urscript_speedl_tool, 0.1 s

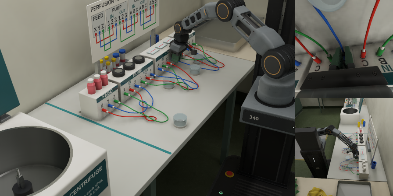R 138 851 1770, -16 98 11, -56 0 -83, 11. Base. Camera 903, -1 53 85, 100 2 0

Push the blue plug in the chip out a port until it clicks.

speedl(in_tool([-0.031, 0.007, 0.008, 0.00, 0.00, 0.00]), a=5)
rq_move(255)
set_base([0.000, 0.000, 0.00])
